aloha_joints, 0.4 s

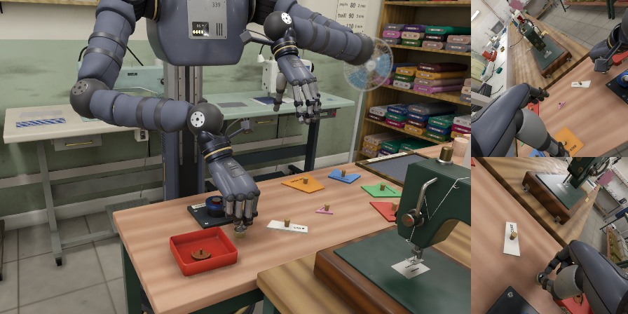R joints 39 26 -52 83 27 -59 31, 611 -123 33, 0 0 -100, 97 25 0, 0, tips 15 37 123, 16 57 124, 6 43 73, -10 40 65, -21 39 59. L joints 66 34 -76 126 37 -98 81, 465 76 213, 0 0 -100, -100 0 0, 96, tips 15 12 123, 21 -106 124, 4 -106 125, -13 -107 122, -28 -104 102. Torso joints 754. Camera 1187 -439 434, -83 43 -36, 44 90 4
[1.150, 0.598, -1.318, 2.207, 0.641, -1.715, 1.418, 1.00, 0.015, 0.012, 0.123, 0.021, -0.106, 0.124, 0.004, -0.106, 0.125, -0.013, -0.107, 0.122, -0.028, -0.104, 0.102, 0.676, 0.456, -0.907, 1.454, 0.472, -1.027, 0.538, 0.00, 0.015, 0.037, 0.123, 0.016, 0.057, 0.124, 0.006, 0.043, 0.073, -0.010, 0.040, 0.065, -0.021, 0.039, 0.059, 0.754]

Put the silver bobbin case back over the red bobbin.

[1.150, 0.598, -1.318, 2.207, 0.640, -1.714, 1.418, 1.00, 0.015, 0.012, 0.123, 0.021, -0.106, 0.124, 0.004, -0.106, 0.125, -0.013, -0.107, 0.122, -0.028, -0.104, 0.102, 0.674, 0.454, -0.908, 1.447, 0.469, -1.020, 0.537, 0.07, 0.015, 0.031, 0.125, 0.015, 0.063, 0.126, 0.006, 0.043, 0.074, -0.010, 0.041, 0.066, -0.021, 0.039, 0.060, 0.754]
